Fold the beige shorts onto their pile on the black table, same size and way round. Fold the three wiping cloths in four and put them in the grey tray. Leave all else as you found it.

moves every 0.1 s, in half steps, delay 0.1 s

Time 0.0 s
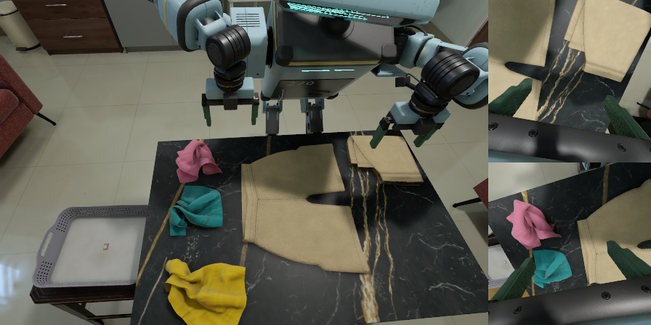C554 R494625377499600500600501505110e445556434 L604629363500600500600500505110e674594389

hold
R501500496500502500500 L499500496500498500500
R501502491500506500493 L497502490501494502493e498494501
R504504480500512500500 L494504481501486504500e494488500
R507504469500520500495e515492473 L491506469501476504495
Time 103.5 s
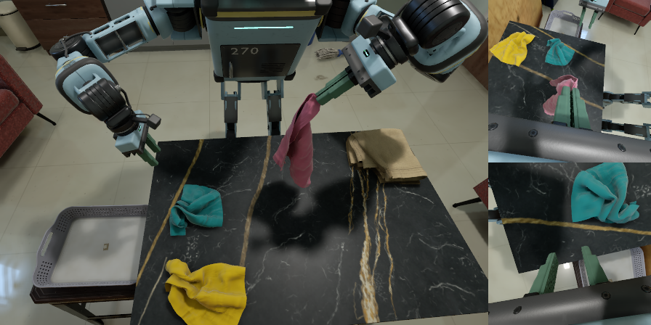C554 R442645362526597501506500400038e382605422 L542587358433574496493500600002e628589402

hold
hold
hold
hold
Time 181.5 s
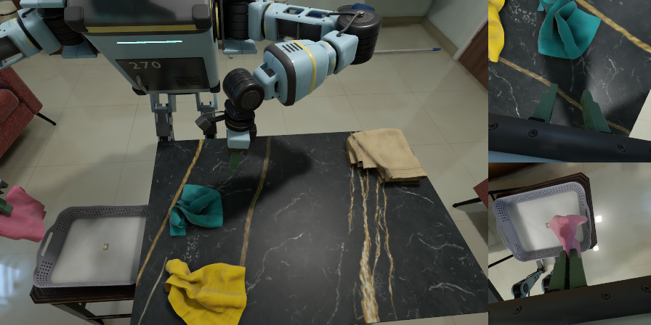C554 R350652322500600500400500492003e310597389 L496638354488598487493512599037e569576401

R440544495
R440548495
R443550496
R448548494
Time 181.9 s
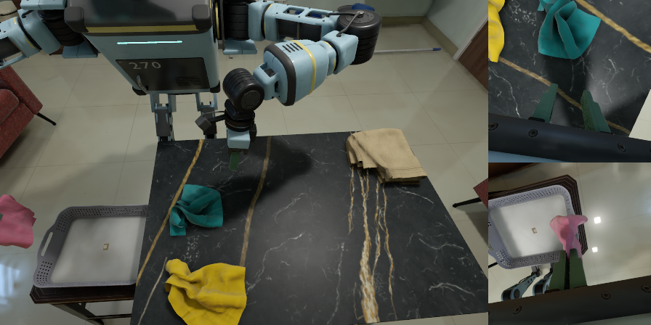C554 R337662321500600500400500492003e308599392 L496638354488598487493512599037e569576401

R457548496
R466546497
R476546497
R485546498499502502500
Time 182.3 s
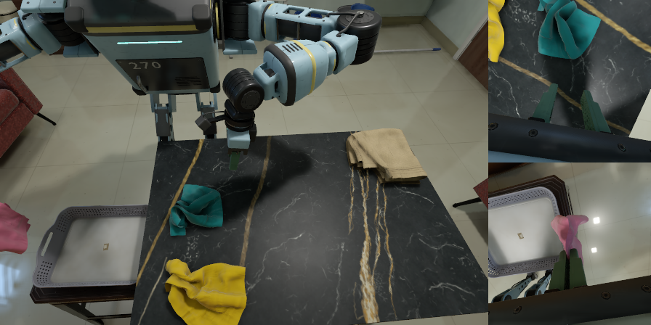C554 R329672320500600500400500492003e308602393 L496638354488598487493512599037e569576401

R489546499499502504500
R491542498499500504500
R493540498500500506500
R498534501500500506500
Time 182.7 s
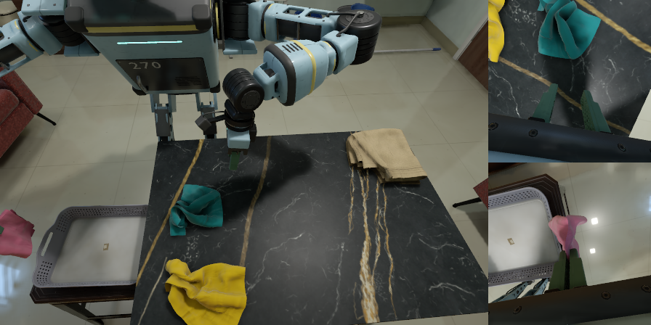C554 R326682320497600500400497493003e310605392 L496638354488598487493512599037e569576401

R502528501498500509500
R511520501499500511500
R521516502499500511500
R532514503499500511500
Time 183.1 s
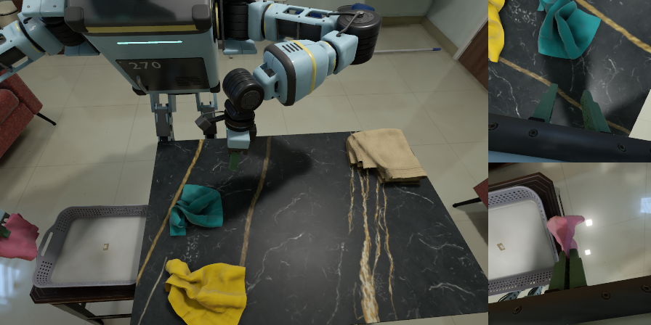C554 R328687320490600499401490493003e311608390 L496638354488598487493512599037e569576401

R534514503499500511500
R521508502
R508502500501500502500
hold
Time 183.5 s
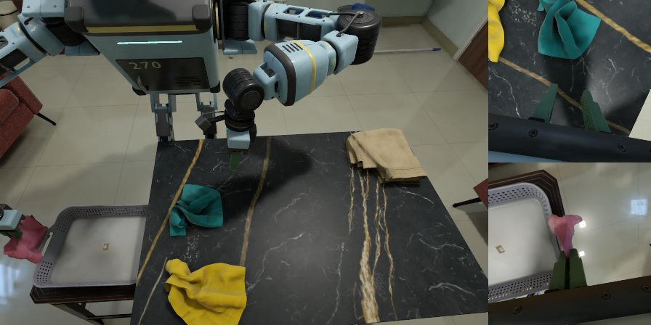C554 R333690321484599498401484493003e313609388 L496638354488598487493512599037e569576401

hold
hold
hold
R515506502500500506500
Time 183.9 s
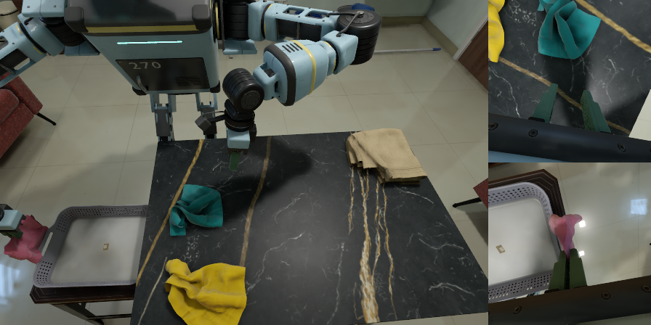C554 R333689321485599499401485492003e313609388 L496638354488598487493512599037e569576401

R530512504499500511500
R534518503500500513500
R530518502499500511500e521506479
R528520502499500511500
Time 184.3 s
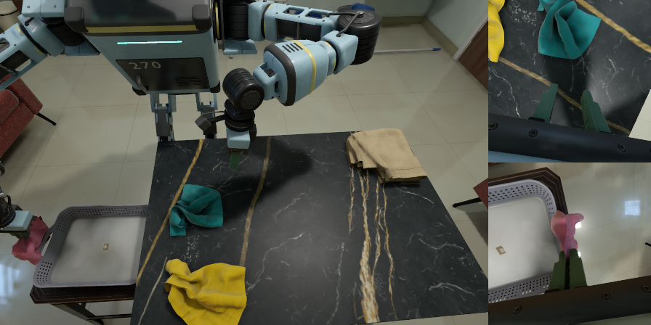C554 R339692321478597498403478493003e317611385 L496638354488598487493512599037e569576401

R528520502499500511500
R526522505501500510500
R526522503501500510500
R527522500499500511500
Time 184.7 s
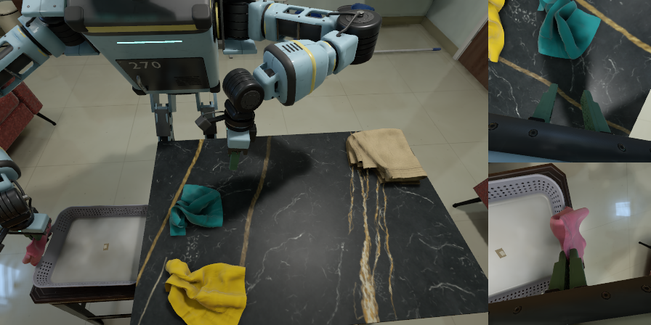C554 R345696322471596498405471493003e322613381 L496638354488598487493512599037e569576401

R525522501499500511500
R526522503499500511500
R526524503499500511500
R526524503500500508500
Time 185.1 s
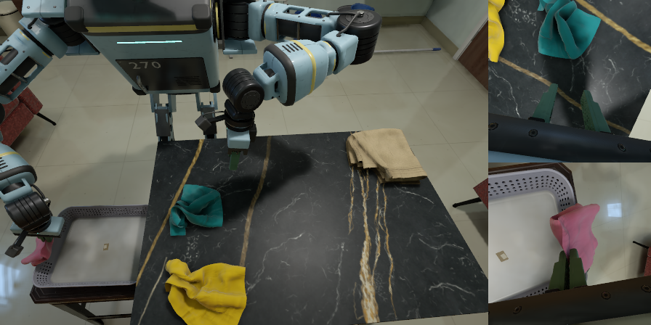C554 R350701322463593497407463493003e328617377 L496638354488598487493512599037e569576401

R524524503500500508500
R526526503498500509500
R525526501498500509500
R523526502500500506500
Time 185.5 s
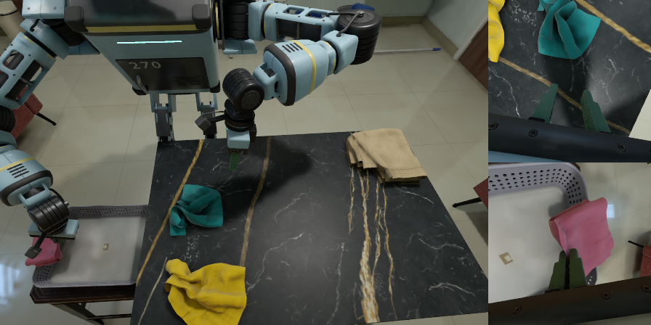C554 R356707322457590496410457493003e335621375 L496638354488598487493512599037e569576401

R523524502500500506500
R524524503500500506500
R524522503500500506500
R521522502500500506500
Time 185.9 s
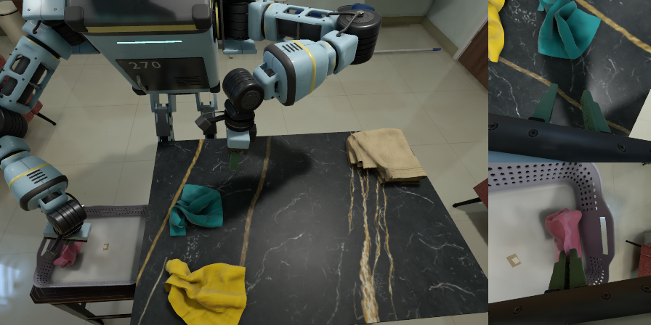C554 R361712323453588496412453493003e341625373 L496638354488598487493512599037e569576401

R521522502499500504500
R523522502499500504500
R523520502499500504500
R521520502499500504500
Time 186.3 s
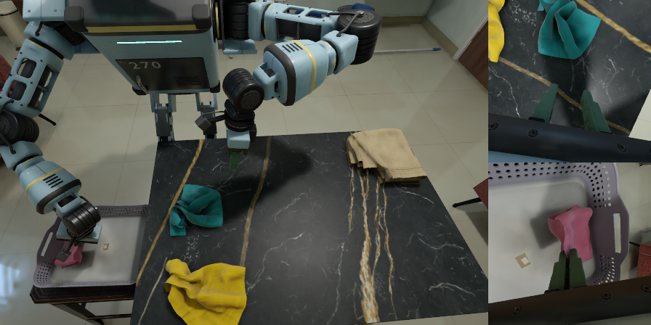C554 R366716323450587496414450493003e348628372 L496638354488598487493512599037e569576401

R520520503501500504500
R521518502
R521516502499500502500
R520516503499500502500
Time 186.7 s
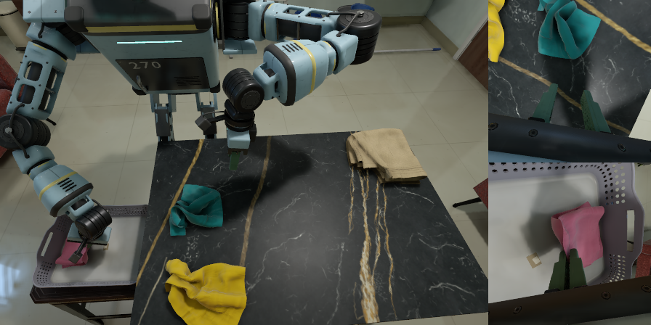C554 R370720323448586496415448493003e354631372 L496638354488598487493512599037e569576401

R515514502
R511510501
R506506500
hold
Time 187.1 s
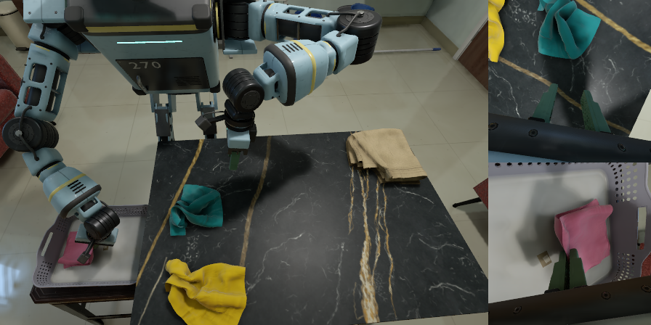C554 R373723324448585496415447493003e357633372 L496638354488598487493512599037e569576401

hold
hold
R502502499501502502500
R504504501
R507504502499500504500
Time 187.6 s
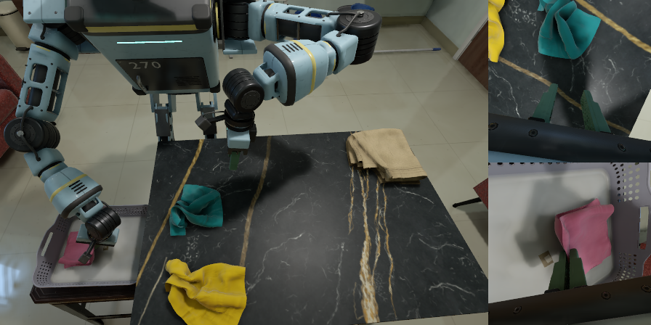C554 R374724324447585496415447494003e359633372 L496638354488598487493512599037e569576401

R506504500499500504510
R506502500501500502506
hold
R500500500
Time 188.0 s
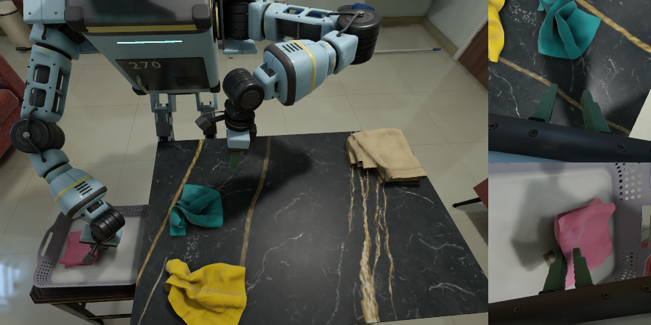C554 R375724324446584496416445494008e361634371 L496638354488598487493512599037e569576401

R500500500500500500508
hold
hold
hold
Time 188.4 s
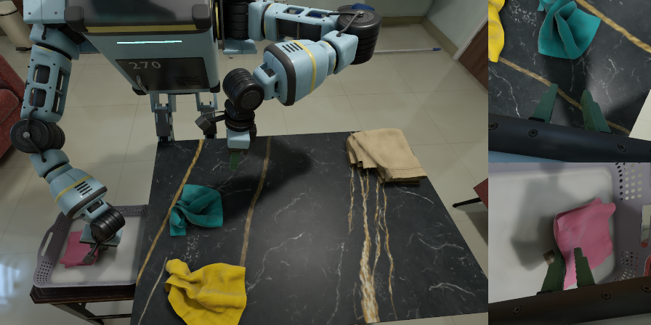C554 R375724324446584496416445494016e361634371 L496638354488598487493512599037e569576401

R500500500500500500506
hold
R504498499
R513496500499500498500
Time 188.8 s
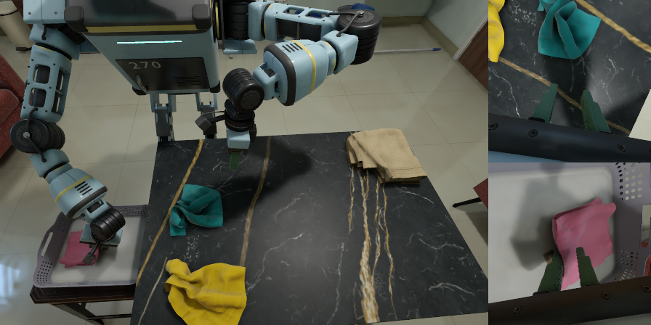C554 R375724324446584496416445494022e361634371 L496638354488598487493512599037e569576401

R521494502501500496503
R528492502500500494500
R532488501501500489500
R532478501501500483500
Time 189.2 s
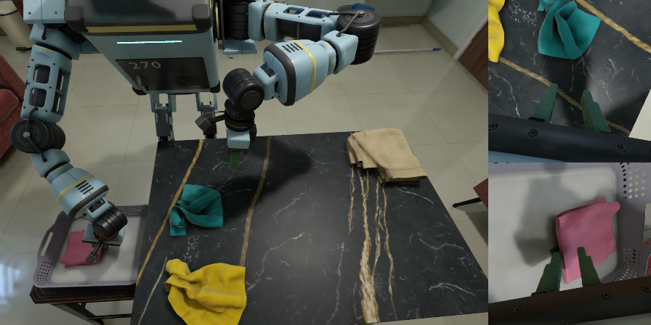C554 R380723324449586496414449494025e361633371 L496638354488598487493512599037e569576401

R527466500500500479505
R517454501500500479500
R506446500502500479500
R499436498502500479500
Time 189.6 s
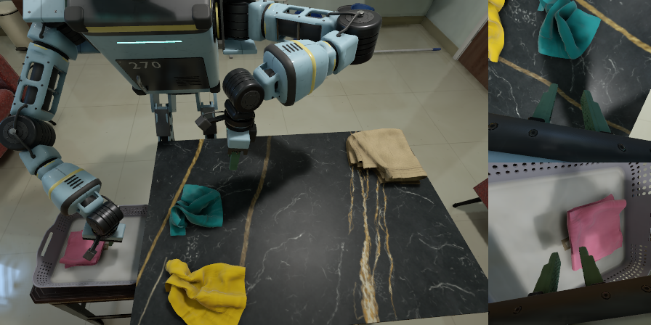C554 R385715325462592497408462493030e351628371 L496638354488598487493512599037e569576401

R496428499502500479505
R494422500502500479500e439456505
R496418499502500479500
R499418498502500479500
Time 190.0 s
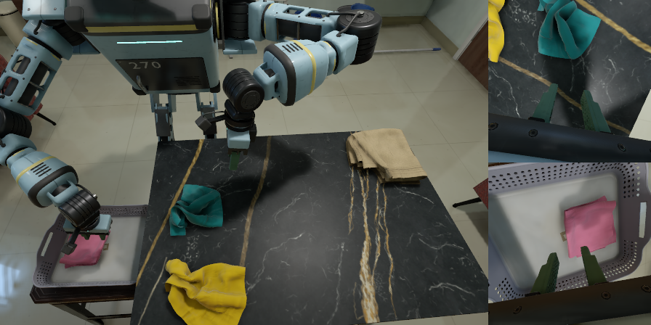C554 R384699324477597498403477493035e338619372 L496638354488598487493512599037e569576401

R502416499503500480500
R502416501502500485500
R502414501502500485500
R502416501502500487500
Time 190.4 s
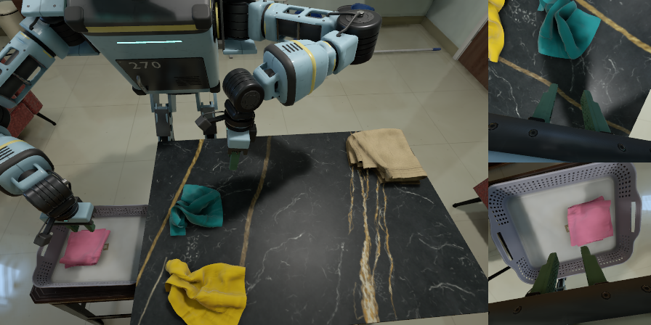C554 R384681325491600499401491493035e330612374 L496638354488598487493512599037e569576401

R504422501500500487500
R504442501502500491500
R502462499500500494500
R500482500
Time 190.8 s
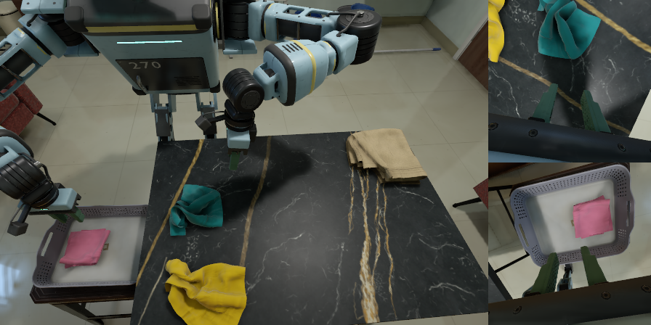C554 R385666325499600500400499493035e327608375 L496638354488598487493512599037e569576401

hold
hold
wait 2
R507494502500494500500 L499500498500504500500
R516486506499490498500 L500500494502510499500
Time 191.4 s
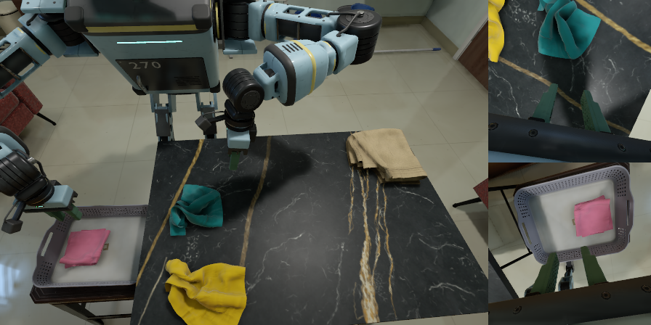C554 R385665325499600500400499493035e327607375 L496638354488598487493512599037e569576400

R531476512499482496500 L500502487504518501500
R540470517499474496503 L499504484505526503500
R545466520499470496500 L499506482505530503500
R550466521498470494500e514484485 L498508480504530501500
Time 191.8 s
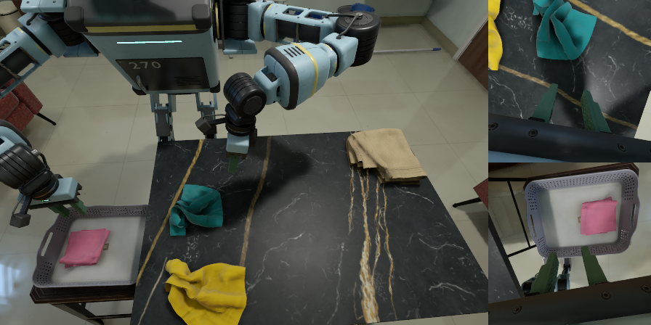C554 R392659327502600499403502477038e329606373 L496638351485599492508509599037e568577398

R550470521498470494500 L498508480504530501500
R550474521498468494500 L499510482506530500500
R550476521500468494500 L499512482506532500500
R550480521500468494500 L496512480505532503500
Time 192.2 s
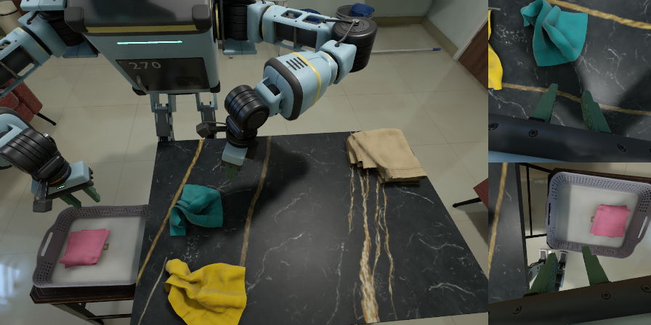C554 R403653332506600499411505455038e333603370 L496640347484599500530505595037e565579394

R550484521498468494500 L496512480505530503500e481504478
R550486523498470494500 L499512482504530501500e482500480
R550490521498470494500 L497514482504532501500
R550492521498470494500 L497516482504530501500
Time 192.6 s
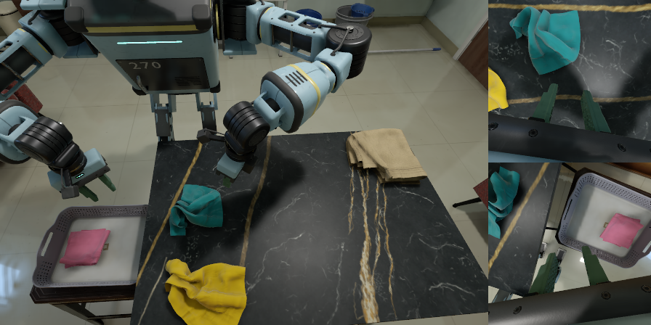C554 R414650337510599500424508436038e338603367 L495643343483598508552502586037e561580390

R552496520498468494500 L495516483506530500500
R552498520496470493500 L497514482504530501500
R550504521494470493500 L494516481504532501500
R550506521493470492500 L492518481503532503500
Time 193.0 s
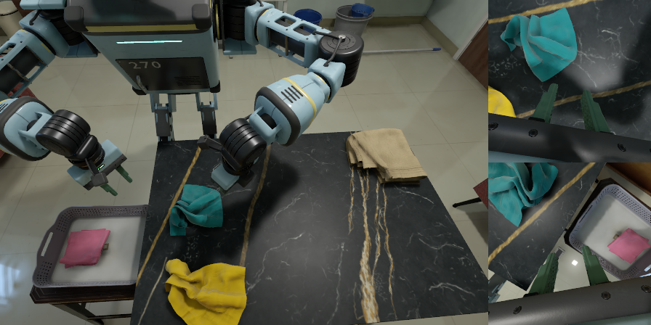C554 R425649341515599501441510420038e345604364 L494646339485598515570499572037e555583385

R551510518493470492500 L491522482503530503500
R552514520494470493500 L492524481504530501500
R552516520494470493500 L491524482504530501500
R552518520493470492500 L489528482502530501500
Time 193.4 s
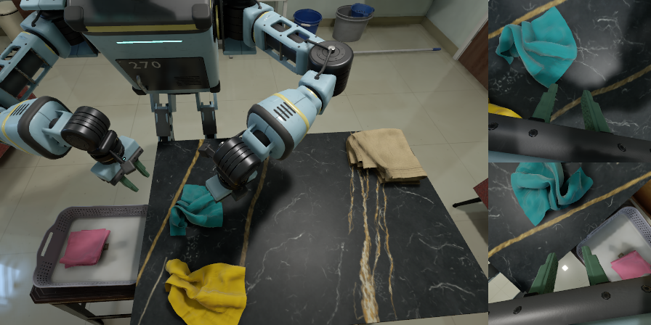C554 R436651345519598500461508408038e351607362 L492651335488597522584499554037e549586380

R552522520493470492500 L487530483502532501500
R552526520494470493500 L484530482502532501500
R552530520494470493500 L484530482502530501500
R552532520493472492500 L484532482504530501500
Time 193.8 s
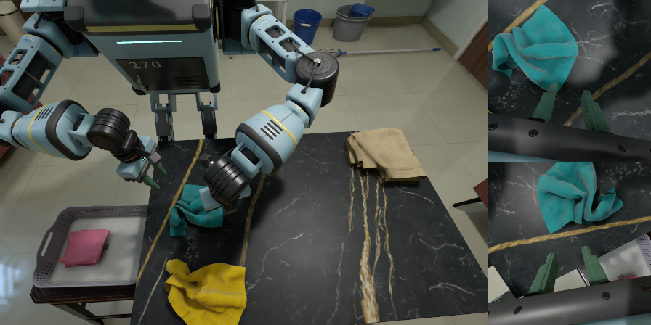C554 R447657350525597501483505402038e359611361 L489657331492596526595499532037e541590375

R549534519493472492500 L484532482504530501500
R547534518494474493500 L485532484502528501500
R535526513494480495500 L490524488502520501500
R524518510497486497500 L494516493501514502500
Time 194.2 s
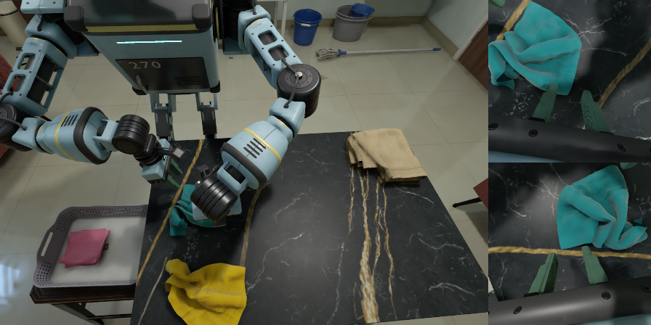C554 R457664354529596502504501400038e365615361 L486664328497595530599500512037e532595371

hold
R502502501
hold
L499500498
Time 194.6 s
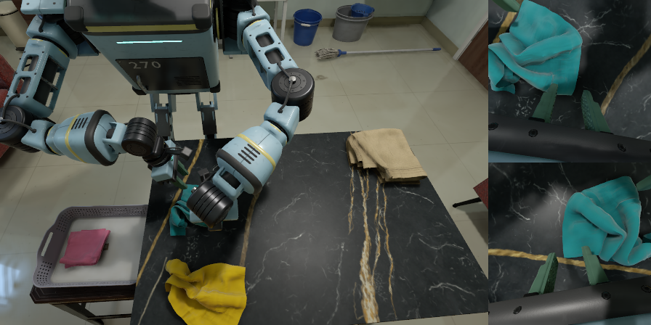C554 R459665355530595503508500400038e366616362 L485665327497595531600500507037e532595371

hold
R500502500
R500506500 L500504500
R500512500 L498512501
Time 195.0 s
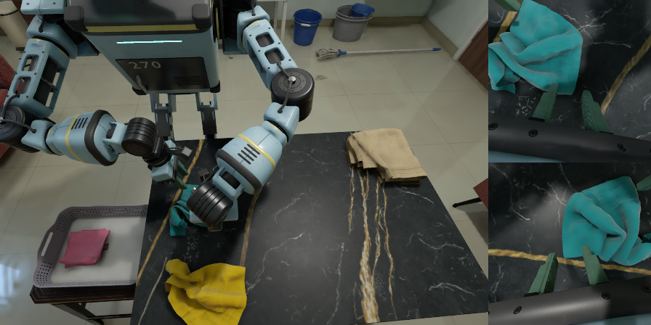C554 R459666355530595503508500400038e366616362 L485665327497595530600500508037e532595371

R499522498499500498500 L498522501
R499532498 L498530501e491508496
R498536499 L496534501502500499500
R498536501 L496532499
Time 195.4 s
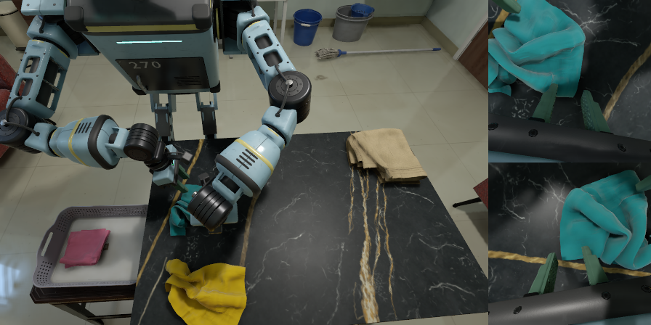C554 R459672354531595503508500400038e366619363 L485671327498595531600500508037e530597370

R499528498 L498526501
R500518500e498502501 L498516501
L498508501
R500500500499502498500
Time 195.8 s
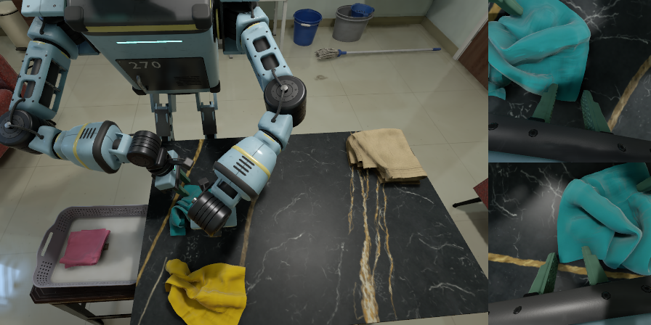C554 R459676354531595502508500400038e366620363 L484675327498595531600500508037e528600370

R500500500
R500502500500500500500
hold
hold
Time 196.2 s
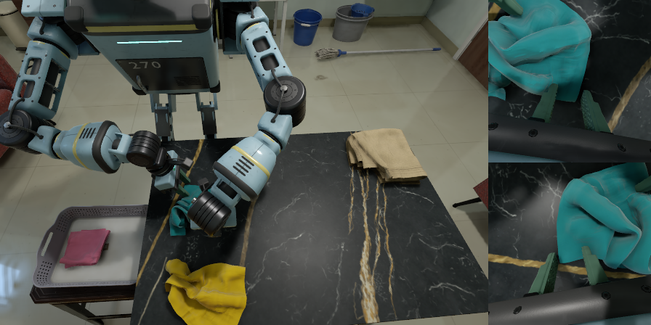C554 R459676354531595502507500400038e366621363 L484675327498595531600500508037e528600370

R500502500 L500502500
R502504499 L501506502
R502506501 L501508502
R502506501 L501506502
R502506499 L501506502
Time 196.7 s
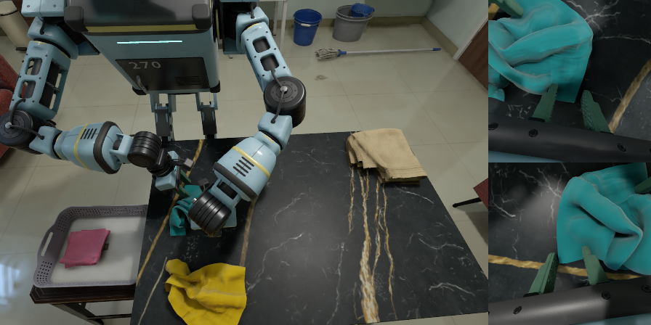C554 R460677354531595502508500400038e366621364 L484676327498595531600500508037e528600370

R502506499
R502506499 L501506502
R502506499
R500508500 L501508502
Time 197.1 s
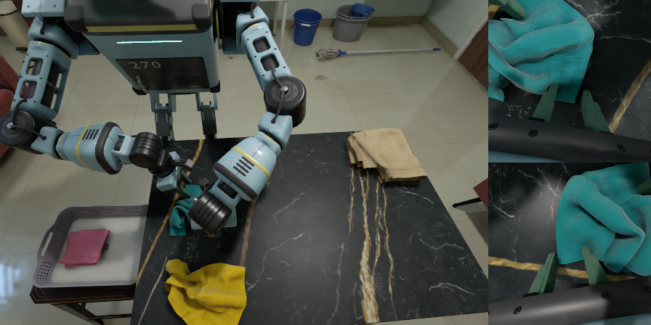C554 R460678354531595502508499400038e366622364 L484676327497595531600500508037e529601370

hold
hold
R500506500501500502494 L501506502501500498496
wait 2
R500508500502500499500
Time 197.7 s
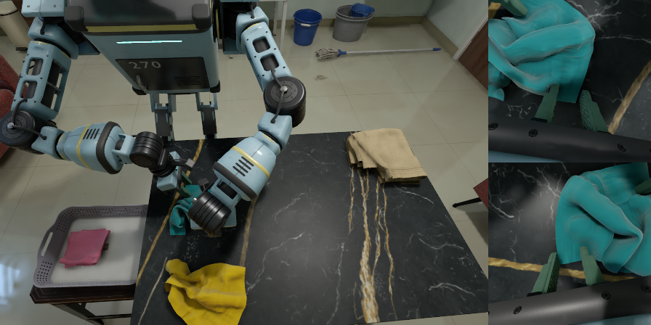C554 R460678354531595501508499400032e367621364 L484676328498595531600500508033e528601370

R500508500502500499494 L501506502500500500495
hold
R498506501 L502506501
L502508501501500498497
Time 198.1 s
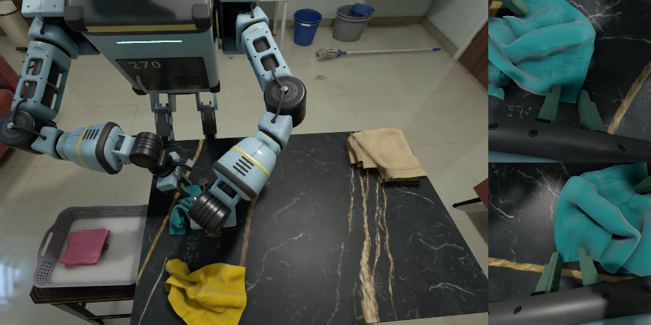C554 R460678354531595501508499400027e366622364 L484676328497595530600500508028e529601370

hold
R501508502 L502506501
R501508502502500501495 L502506501500500500496
hold
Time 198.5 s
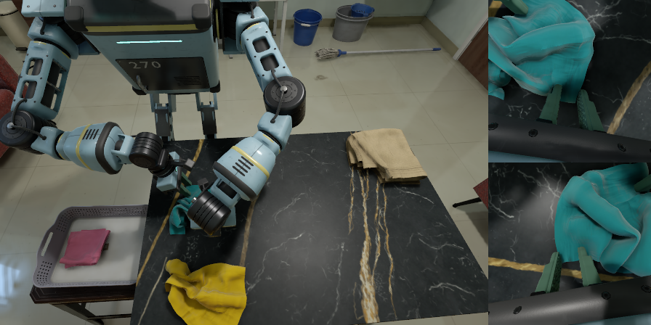C554 R460678354532595501508499400027e367622364 L484676328498595531600500508022e529600370

hold
R498506501 L502508501
R498506501500500500493 L502508501501500498493
R500508500
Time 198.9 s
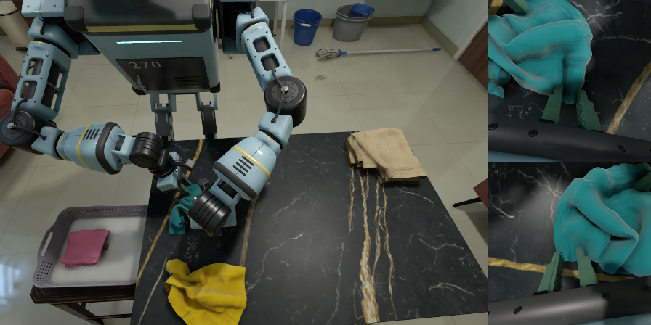C554 R460678354531595502508499400016e366622364 L484676328497595530600500508016e529601370

L502506501
hold
R500506500502500501495 L502508501502502499495
hold
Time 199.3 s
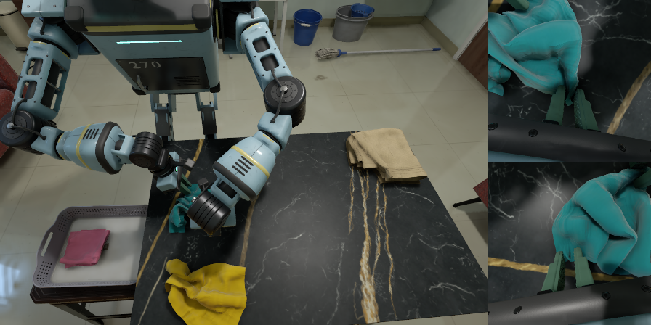C554 R460678354531595501508499400011e367622364 L484676328498595531600500508011e528601370

hold
L502506501
R500508500500500500497 L502506501500500500496
hold
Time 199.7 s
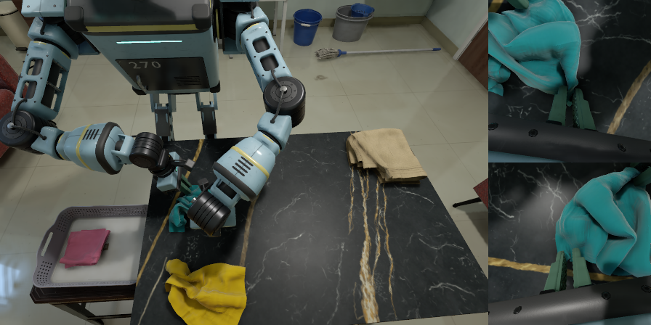C554 R460678354531595502508499400006e367622364 L484676328498595531600500507005e528601370

hold
R498506501 L502508501502500499503
R498506501502500501495 L502508501502500499495
R500508500
hold
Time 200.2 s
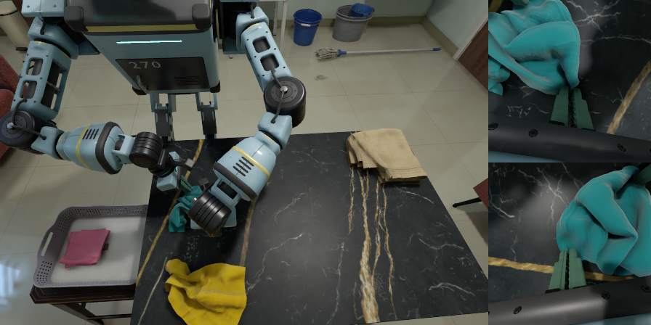C554 R460678354531595502508500400002e367622364 L484676328498595531600500507003e528601370

hold
L500506500
hold
hold
L501508502
R500506500
hold
L500506500
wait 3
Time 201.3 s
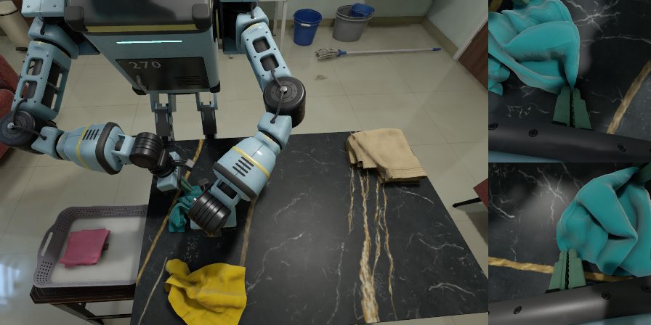C554 R460678354531595502508500400002e367622364 L484676328498595531600500507003e528601370

R498502501 L501502502500498500500
R498496501 L502496501500496500500
R496484501 L502484501500494500500
R494470502 L502472501500492500500
R490458503 L502460501499488498500
